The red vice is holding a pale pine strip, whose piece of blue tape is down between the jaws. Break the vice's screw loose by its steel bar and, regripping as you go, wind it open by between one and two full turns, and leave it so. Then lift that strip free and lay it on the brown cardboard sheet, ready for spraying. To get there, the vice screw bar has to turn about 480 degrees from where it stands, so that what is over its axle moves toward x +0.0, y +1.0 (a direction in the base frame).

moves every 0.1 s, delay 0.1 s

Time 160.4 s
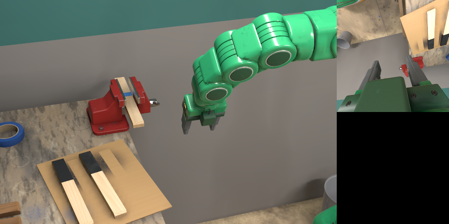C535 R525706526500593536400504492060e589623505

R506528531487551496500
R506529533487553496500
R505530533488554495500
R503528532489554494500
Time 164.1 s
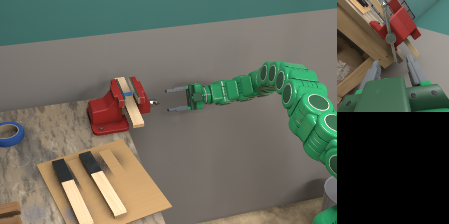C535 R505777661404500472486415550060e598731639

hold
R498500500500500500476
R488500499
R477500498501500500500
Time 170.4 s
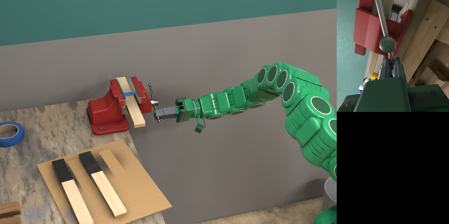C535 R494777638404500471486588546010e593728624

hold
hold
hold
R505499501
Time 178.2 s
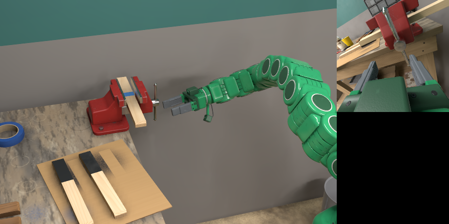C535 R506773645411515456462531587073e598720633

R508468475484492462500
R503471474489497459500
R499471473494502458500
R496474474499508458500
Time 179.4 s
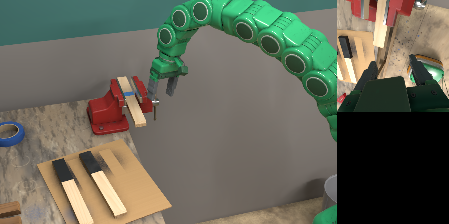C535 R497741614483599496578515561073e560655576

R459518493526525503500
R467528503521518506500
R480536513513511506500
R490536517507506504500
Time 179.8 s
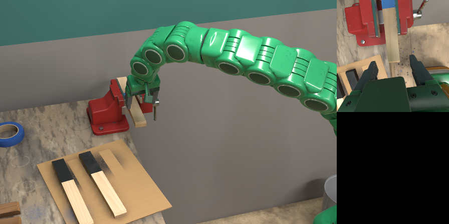C535 R481749612489592538595499531073e544670554

R494533515
R497525512
R498518509
R499511506
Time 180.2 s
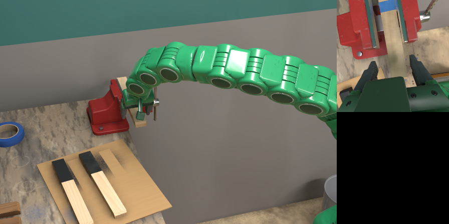C535 R478761618488590542596499528073e541677557

hold
hold
hold
R501500500500499500460
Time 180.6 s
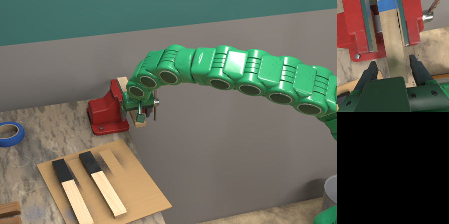C535 R478764619488590542596500528073e541679559

R502500501500499500460
R501500501500500501460
R500499500500500500460
R500499500500500500460
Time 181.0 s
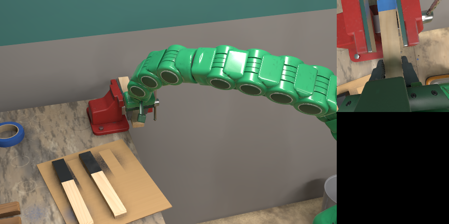C535 R478764619488590542596500529037e541679558

R500500500
hold
hold
R501492500
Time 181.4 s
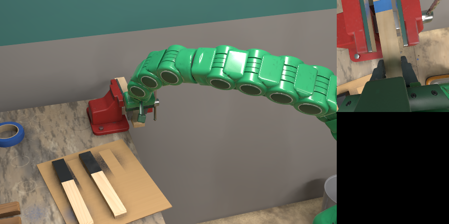C535 R478764619487590542596500529037e541678558

R501483500
R500474500
R500467500
R501459497e509482498
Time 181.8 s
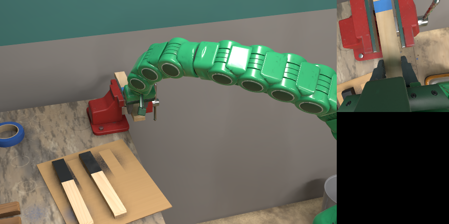C535 R479754619487590542596501529037e543672558

R502455491
R503458478500499500500
R504465464
R503478452500498499500
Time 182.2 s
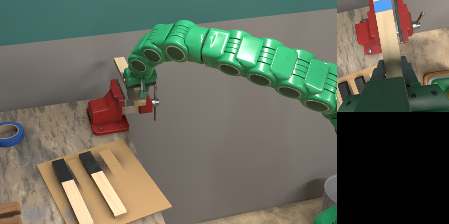C535 R480735610486590542596501529037e548662549

R504492444500496499500
R505502442500496499500
R505506441501496499500
R506513442500495499500
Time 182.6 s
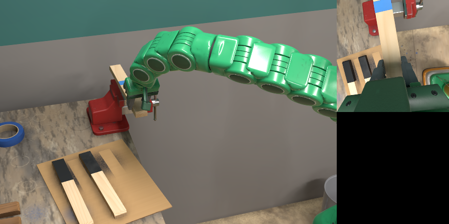C535 R481734588484590541594501534037e550657532

R505514442500495500500e508506448
R505519444500495499500
R506525447500495499500
R505531450500496499500
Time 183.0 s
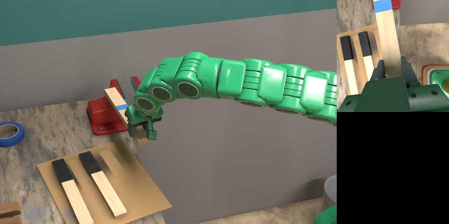C535 R484743561481590540591500543037e554661504

R503534453500496500500
R504538462500497500500
R504539470500498500500
R502537480
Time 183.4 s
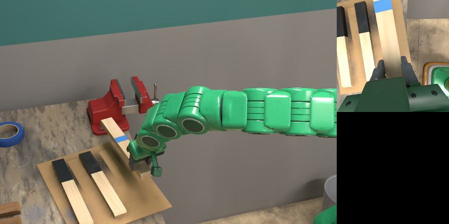C535 R485758545479590539588500547037e555668492

R502533487500499500500e493514493
R500527492
R501521496
R501511500
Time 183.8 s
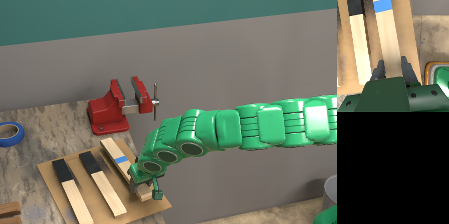C535 R485773540479590539588500548037e551676488

hold
hold
hold
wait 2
R500501500
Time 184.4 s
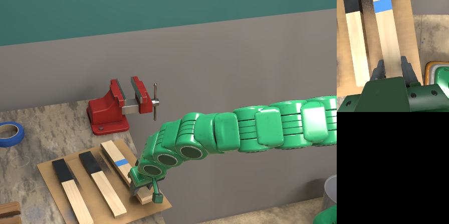C535 R485773540479590539588500548037e551677488

R500503500
R500504500
R500505500
R500505500
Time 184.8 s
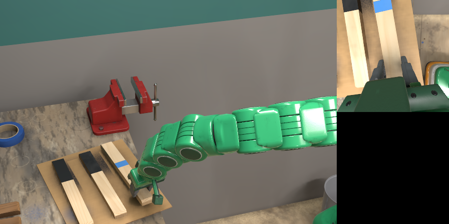C535 R485775540479590539588500548037e551678488

R500505500
R500505500
R500504500
R500503500
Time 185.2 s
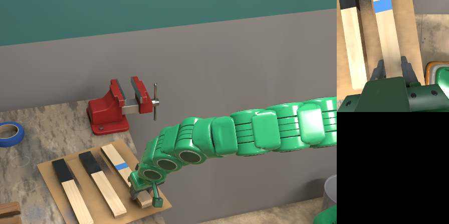C535 R485777540479590539588500548037e550679488

R500503500
R501503500
R501503500
R500500500
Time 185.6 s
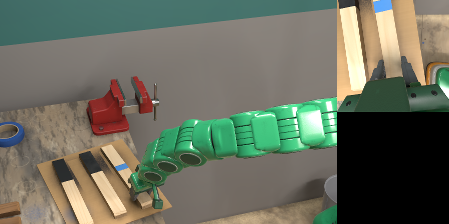C535 R485778540478589539588500548037e550680487

hold
R500500500
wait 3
R501500500499500500529
hold
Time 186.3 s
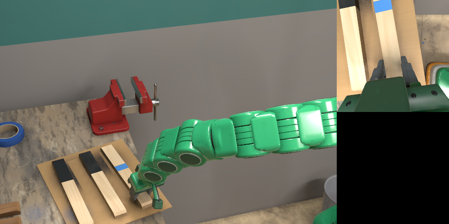C535 R485778540479589539588500548037e550680487

hold
hold
hold
hold
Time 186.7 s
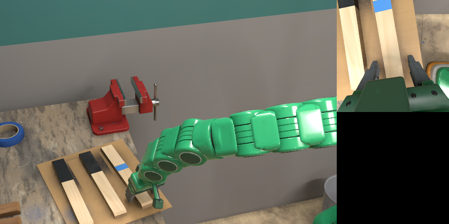C535 R485778540479590539588501548066e550680488

R500495499
R501486497
R503476495
R504465493
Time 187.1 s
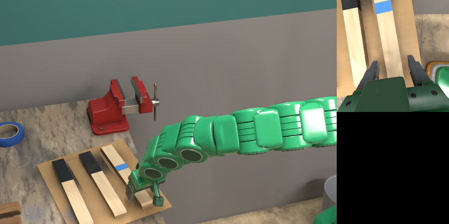C535 R486774539479590538588501548066e551678487

R504458492
R505457492
R505461493
R503469494
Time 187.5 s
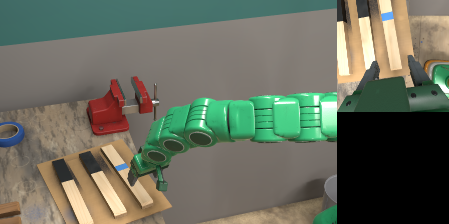C535 R488756535478590538588501548066e558667485

R503481496
R501492499
R499498500
hold
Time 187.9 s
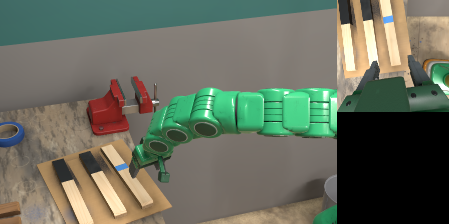C535 R489749534479590538588501548066e561662484

hold
hold
hold
hold
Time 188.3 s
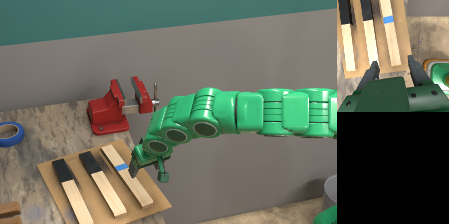C535 R489749534479590538588501548066e561662484

hold
hold
hold
hold
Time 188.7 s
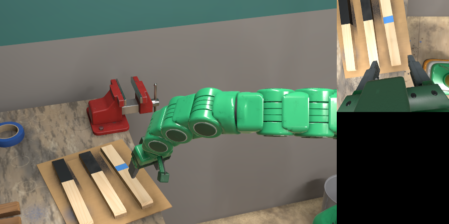C535 R489749534479590538588501548066e561662484

done
